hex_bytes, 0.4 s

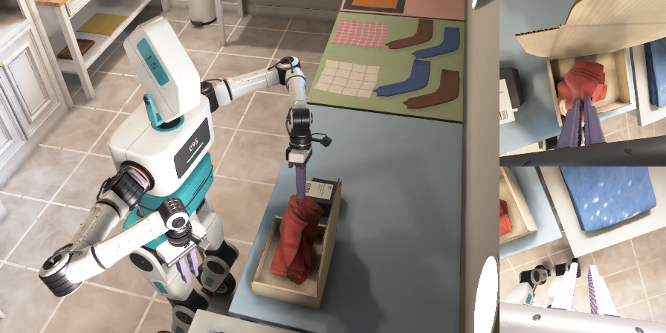R -247 1175 802, 0 100 0, -71 0 -70, 20. L 84 1215 1119, -2 93 -36, -30 -35 -89, 6. Base. Camera 1452, -5 69 72, 100 7 0

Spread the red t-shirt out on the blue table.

800800800800800800D7C8506776C475E8047EEFFF800800800
